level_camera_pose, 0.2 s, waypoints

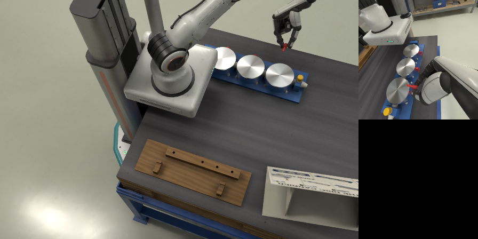R 310 1472 1038, -2 71 -71, -85 35 38, 3, tips 22 46 176, 23 77 178, 9 64 89, -14 61 80, -31 60 72. Base. Camera 1748, -8 90 43, 100 9 0
R577868510498571429415535538003t500500500i500500500m500500500r500500500l500500500 B500500500

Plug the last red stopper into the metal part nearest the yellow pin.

R581875513503575434413534535000t501513496i502487495l501500500
